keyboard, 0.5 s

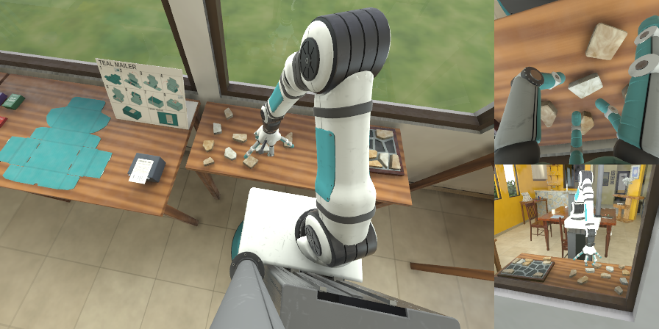R 96 815 442, 1 100 0, -24 1 97, 69, tips 0 -43 146, 112 -37 130, 25 34 146, -25 34 147, -113 -37 129. Base. Camera 894, 0 92 39, 100 0 0

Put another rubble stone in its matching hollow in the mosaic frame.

> a137 w18 q8
